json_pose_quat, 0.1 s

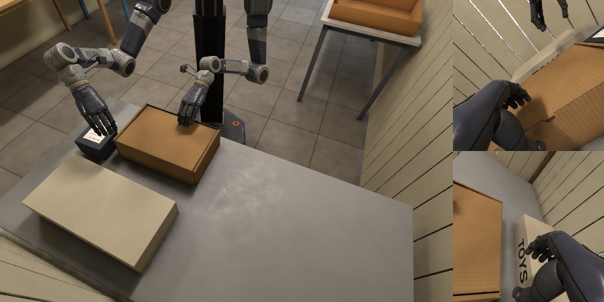R 612 -320 988, 11 9 -99, 75 64 14, 59, tips 15 10 125, 21 84 126, 4 84 125, -12 84 121, -27 87 110. L 490 -72 892, 40 -17 -90, -83 35 -44, 72, tips 15 -3 124, 21 -90 125, 4 -90 125, -12 -91 122, -28 -93 108. Base. Camera 1189 62 1642, -59 3 -81, 0 100 4
{"right": {"position": [0.612, -0.320, 0.988], "rotation": [0.029, 0.417, 0.906, 0.065], "gripper": 0.059, "thumb": [0.015, 0.010, 0.125], "index": [0.021, 0.084, 0.126], "middle": [0.004, 0.084, 0.125], "ring": [-0.012, 0.084, 0.121], "little": [-0.027, 0.087, 0.110]}, "left": {"position": [0.490, -0.072, 0.892], "rotation": [0.122, -0.536, 0.814, -0.187], "gripper": 0.072, "thumb": [0.015, -0.003, 0.124], "index": [0.021, -0.090, 0.125], "middle": [0.004, -0.090, 0.125], "ring": [-0.012, -0.091, 0.122], "little": [-0.028, -0.093, 0.108]}, "base": [0.000, 0.000, 0.000]}

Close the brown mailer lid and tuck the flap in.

{"right": {"position": [0.607, -0.323, 0.988], "rotation": [0.037, 0.436, 0.896, 0.070], "gripper": 0.060, "thumb": [0.015, 0.011, 0.125], "ring": [-0.012, 0.084, 0.122]}, "left": {"position": [0.490, -0.074, 0.892], "little": [-0.027, -0.093, 0.108]}}
